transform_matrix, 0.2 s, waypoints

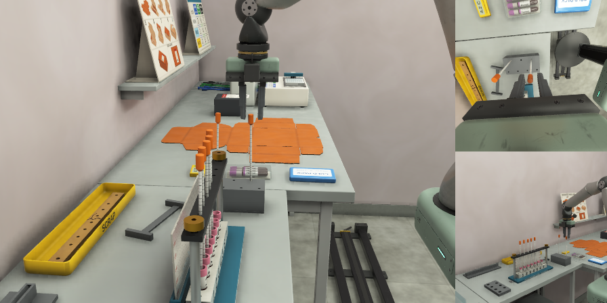R 494 -115 215, 0 0 -100, -100 0 0, 26. Camera 451 895 442, 9 -95 -30, -100 -9 0
matrix: 0.003 -1.000 0.003 0.494 -1.000 -0.003 -0.003 -0.115 0.003 -0.003 -1.000 0.215; gripper: 0.026

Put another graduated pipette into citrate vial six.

matrix: 0.003 -1.000 0.003 0.494 -1.000 -0.003 -0.003 -0.114 0.003 -0.003 -1.000 0.204
